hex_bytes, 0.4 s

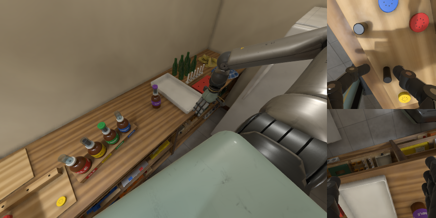R 268 558 449, 1 100 0, -85 1 -52, 126, tips 0 -75 145, 23 74 147, 0 74 147, -23 74 147. L -688 671 -156, 1 100 0, -25 0 97, 35, tips 0 27 145, 23 -101 131, 0 -25 146, -23 -95 136. Base. Camera 1656, 0 79 61, 100 0 0

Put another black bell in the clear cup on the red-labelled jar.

7FF8047FE800800800000800800800800800800800800800800800800A265F69567FB814772B9B800800800800800800800800800800800800800800800
